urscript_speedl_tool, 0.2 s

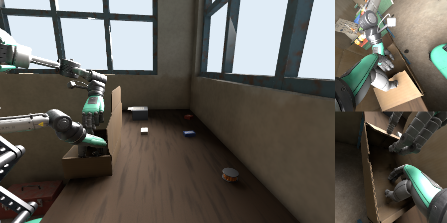R -267 343 535, -1 100 -1, 51 1 86, 30, tips 15 25 124, 24 70 125, 6 70 125, -10 40 66, -21 39 60. L -305 248 628, -1 100 5, -16 -5 99, 41, tips 15 -19 125, 23 -74 125, 6 -74 125, -10 -40 66, -22 -40 59. Base. Camera 360, 0 25 97, 100 -2 0

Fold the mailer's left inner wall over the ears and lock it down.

speedl(in_tool([0.000, 0.000, 0.000, 0.00, 0.00, 0.00]), a=5) # right
rq_move(166) # right
set_thumb([0.000, 0.000, 0.000]) # right
set_index([0.000, 0.000, 0.000]) # right
set_middle([0.000, 0.000, 0.000]) # right
set_ring([0.000, 0.000, 0.000]) # right
set_little([0.000, 0.000, 0.000]) # right
speedl(in_tool([-0.012, 0.074, -0.070, 0.42, -0.02, 0.00]), a=5) # left
rq_move(143) # left
set_thumb([0.000, 0.021, 0.003]) # left
set_index([-0.001, -0.019, 0.002]) # left
set_middle([0.000, -0.024, 0.000]) # left
set_ring([0.000, 0.000, 0.000]) # left
set_little([0.000, 0.000, 0.000]) # left
set_base([0.000, 0.000, 0.00])
